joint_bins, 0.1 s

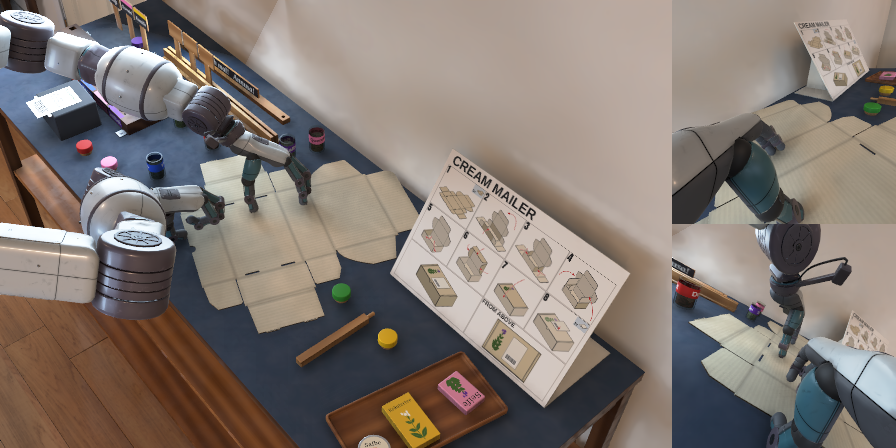R joints 99 21 -116 110 14 -82 113, 656 65 15, 27 0 -96, 96 -2 27, 35, tips 25 19 138, 24 94 138, 8 55 93. L joints 80 39 -76 85 55 -38 48, 834 84 26, -2 -37 -93, -99 16 -5, 91, tips 22 -7 154, 30 -118 155, 6 -120 154. Torso joints 489. Base. Camera 502 -1241 1324, 24 66 -71, 94 -34 0

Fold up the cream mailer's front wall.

126 127 125 130 114 120 134 43 128 128 128 128 128 128 128 128 128 128 128 128 128 128 128 128 211 128 128 128 128 128 128 128 128 128 128 128 128 128
